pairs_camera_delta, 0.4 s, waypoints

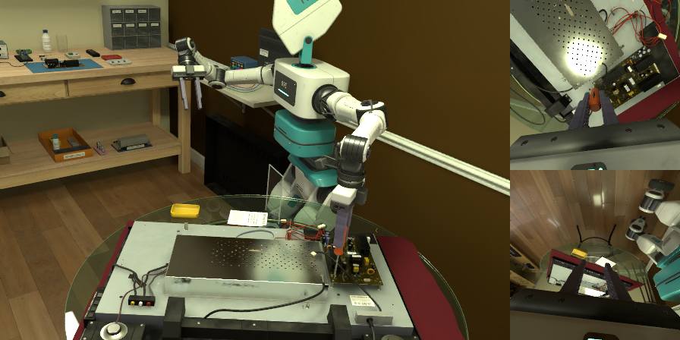R -249 -254 1906, 15 98 -14, 93 -9 35, 46. L 225 183 1248, -6 91 42, 47 -35 81, 23. Base. Camera 888, 6 -91 -42

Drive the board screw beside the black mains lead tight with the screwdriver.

R: position x=+0 y=+0 z=+0 rotation rx=+0.0 ry=-0.1 rz=-0.1 | L: position x=+0 y=-1 z=+1 rotation rx=+2.9 ry=-46.3 rz=-21.4 grip=-22 | base forward=+0 left=+0 turn_left=+0.0
